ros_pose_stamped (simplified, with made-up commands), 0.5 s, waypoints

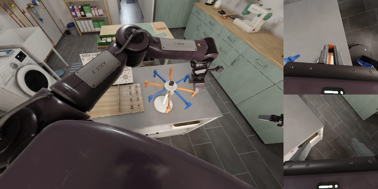R 430 -466 1223, 51 -23 -83, -12 -97 20, 110. L 566 -165 1131, 6 -34 -94, -99 -17 0, 13. Base. Head 22 57. Camera 118 23 1610, 50 20 -84, 37 -93 0
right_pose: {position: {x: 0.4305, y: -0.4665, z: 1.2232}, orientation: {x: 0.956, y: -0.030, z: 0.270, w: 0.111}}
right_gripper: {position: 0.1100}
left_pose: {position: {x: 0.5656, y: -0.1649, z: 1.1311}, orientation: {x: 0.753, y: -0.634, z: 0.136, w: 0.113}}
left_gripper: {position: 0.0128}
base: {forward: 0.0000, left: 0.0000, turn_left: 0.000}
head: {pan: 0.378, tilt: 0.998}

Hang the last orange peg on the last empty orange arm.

right_pose: {position: {x: 0.4306, y: -0.4666, z: 1.2236}, orientation: {x: 0.956, y: -0.030, z: 0.270, w: 0.111}}
left_pose: {position: {x: 0.5645, y: -0.1643, z: 1.1336}, orientation: {x: 0.753, y: -0.634, z: 0.135, w: 0.113}}
left_gripper: {position: 0.0258}
head: {pan: 0.381, tilt: 0.999}
